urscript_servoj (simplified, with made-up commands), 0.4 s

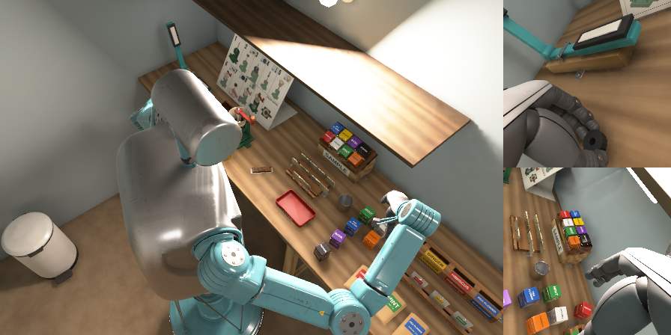R joints 64 37 -36 88 77 -87 -23, 539 -200 1135, 1 0 -100, 51 86 0, 96, tips 15 -11 123, 24 104 125, 6 105 126. L joints -27 42 47 57 40 -38 22, 111 790 817, 0 0 -100, -29 -96 0, 22, tips 15 -28 124, 24 -65 125, 6 -65 126. Torso joints 400. Base. Camera 6 -540 2069, 20 56 -81, 94 -34 -1
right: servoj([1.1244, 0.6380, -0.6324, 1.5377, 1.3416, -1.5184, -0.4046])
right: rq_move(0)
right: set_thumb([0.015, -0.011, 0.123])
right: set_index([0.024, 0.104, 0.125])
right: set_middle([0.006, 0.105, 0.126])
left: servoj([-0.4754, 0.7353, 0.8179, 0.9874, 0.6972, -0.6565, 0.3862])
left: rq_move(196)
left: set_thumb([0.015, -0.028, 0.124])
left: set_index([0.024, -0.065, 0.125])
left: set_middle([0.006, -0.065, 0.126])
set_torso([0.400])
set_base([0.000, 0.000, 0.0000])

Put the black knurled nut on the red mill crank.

right: set_thumb([0.016, -0.011, 0.124])
right: set_index([0.024, 0.105, 0.125])
left: servoj([-0.5112, 0.7288, 0.8464, 1.0549, 0.6841, -0.6984, 0.4171])
left: rq_move(236)
left: set_thumb([0.016, -0.037, 0.122])
left: set_index([0.023, -0.062, 0.125])
left: set_middle([0.006, -0.060, 0.124])
